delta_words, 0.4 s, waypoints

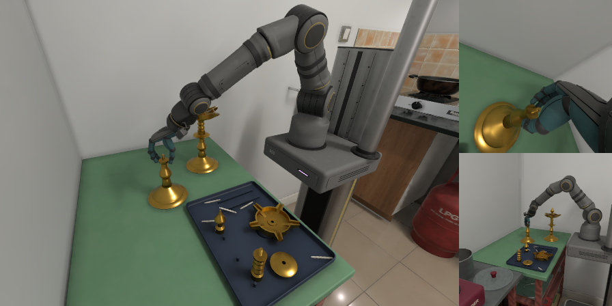R -186 323 539, 1 100 1, -98 0 22, 31, tips 12 18 104, 18 61 105, 3 61 105. Base. Camera 467, 2 48 88, 100 -4 0

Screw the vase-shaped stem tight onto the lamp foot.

R left 1 up 2 away 1 ccw 37 open 1t500500500i500500500m500500500 B500500500
